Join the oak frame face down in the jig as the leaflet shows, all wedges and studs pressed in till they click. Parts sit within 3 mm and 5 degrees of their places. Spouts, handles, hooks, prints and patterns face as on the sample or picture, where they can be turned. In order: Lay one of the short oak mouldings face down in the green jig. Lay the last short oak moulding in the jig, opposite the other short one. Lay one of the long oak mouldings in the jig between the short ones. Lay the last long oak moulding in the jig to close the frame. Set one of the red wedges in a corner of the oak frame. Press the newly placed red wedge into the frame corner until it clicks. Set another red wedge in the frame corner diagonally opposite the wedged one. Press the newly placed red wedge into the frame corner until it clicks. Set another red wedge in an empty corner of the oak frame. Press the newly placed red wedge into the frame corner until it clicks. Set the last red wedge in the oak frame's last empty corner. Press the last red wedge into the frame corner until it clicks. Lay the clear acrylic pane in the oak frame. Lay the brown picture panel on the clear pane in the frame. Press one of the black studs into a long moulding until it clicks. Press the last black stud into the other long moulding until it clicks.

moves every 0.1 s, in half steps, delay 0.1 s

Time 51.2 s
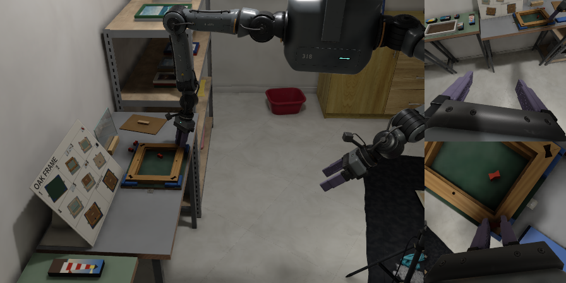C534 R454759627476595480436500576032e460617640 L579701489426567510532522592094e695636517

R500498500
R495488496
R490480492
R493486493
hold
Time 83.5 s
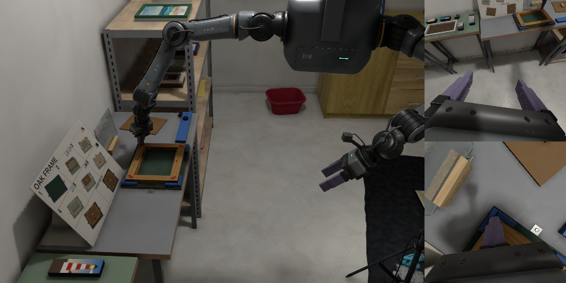C534 R407760635480595523575499566000e459631634 L579701489426566510532522592094e695636517

R506536498
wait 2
R504518499
R502500499
R500476500
R497452499501498502540
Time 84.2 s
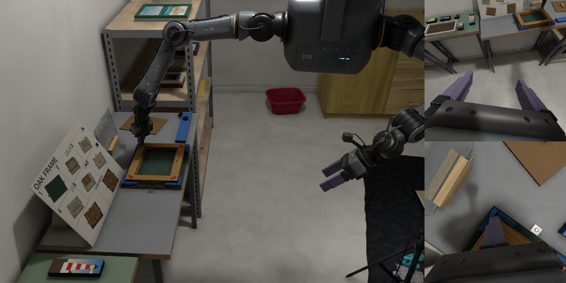C534 R407759635480595523575500566000e459628634 L579701489426567510532522592094e695637517

R488436501501484497540
R488438501500466493540
R488452503502454492540
R485464503502446489540
R485468503504444488540e505476514
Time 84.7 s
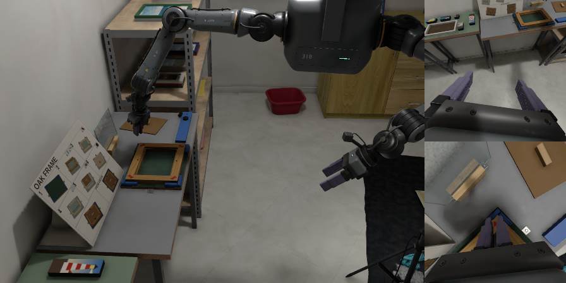C534 R405745635479596519559497581019e459616637 L579700489426567510532522592094e695636517

R483468504505444489540e506474513
R483470504505444489540
R483470507506444491532
R483468504507444493500
R484468506510444493500
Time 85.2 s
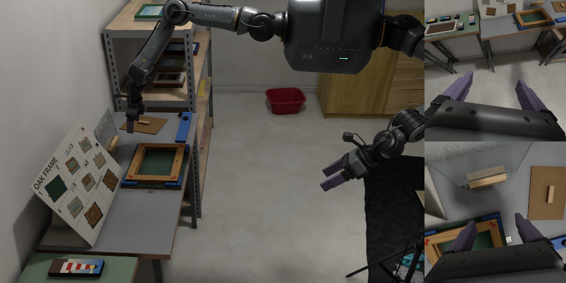C534 R400736636480597513508489599091e460609639 L579700488426567510532522592094e695636517

R483470504510444493500
R482470505511444495500
R483468507509442496500
R483468507511442498500
R483468504512444499500
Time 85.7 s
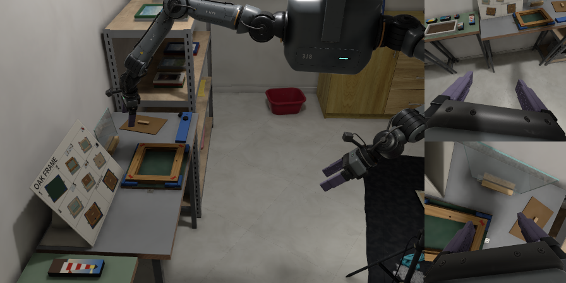C534 R396727638479597511456480587094e461603638 L579701488426567510532522592094e695636517

R483468504512444499500
R482468505512444499500
R480468506511444502500
R482468505511444505500
R482468505511446505500
